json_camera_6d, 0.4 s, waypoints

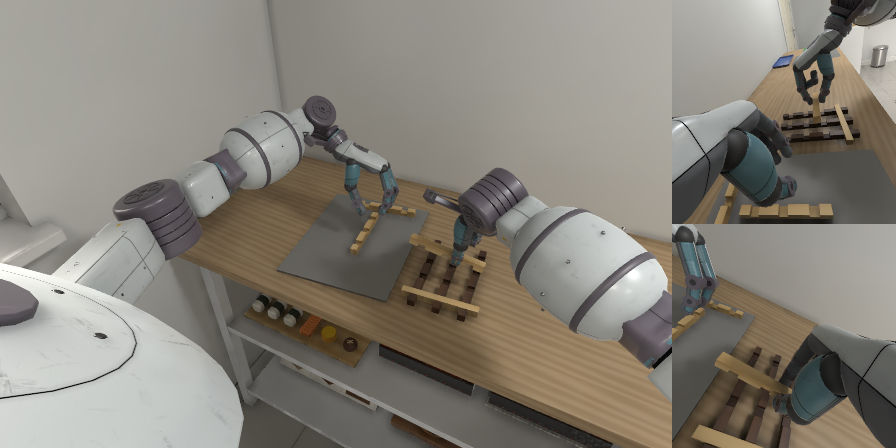R 264 64 922, -12 76 64, 50 -51 70, 2, tips 22 43 153, 24 74 155, 9 55 78. L 87 -40 1044, 12 95 30, -98 8 17, 28, tips 21 -34 153, 33 -82 154, 9 -82 154. Base. Camera 710, -6 -80 -60
{"right": {"position": [0.264, 0.064, 0.922], "rotation": [-0.859, -0.402, 0.317, 0.498, -0.511, 0.700], "gripper": 0.002, "thumb": [0.022, 0.043, 0.153], "index": [0.024, 0.074, 0.155], "middle": [0.009, 0.055, 0.078]}, "left": {"position": [0.087, -0.040, 1.044], "rotation": [-0.138, 0.313, -0.940, -0.983, 0.075, 0.169], "gripper": 0.028, "thumb": [0.021, -0.034, 0.153], "index": [0.033, -0.082, 0.154], "middle": [0.009, -0.082, 0.154]}, "base": [0.000, 0.000, 0.000]}

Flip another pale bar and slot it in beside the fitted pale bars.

{"right": {"position": [0.266, 0.098, 0.927], "rotation": [-0.889, -0.240, 0.391, 0.455, -0.562, 0.690], "gripper": 0.000, "thumb": [0.024, 0.053, 0.149], "index": [0.026, 0.063, 0.151], "middle": [0.009, 0.055, 0.079]}, "left": {"position": [0.065, -0.016, 1.053], "rotation": [-0.396, 0.554, -0.732, -0.917, -0.195, 0.348], "gripper": 0.028, "thumb": [0.021, -0.034, 0.153], "index": [0.034, -0.082, 0.154], "middle": [0.009, -0.082, 0.154]}, "base": [0.000, 0.000, 0.000]}
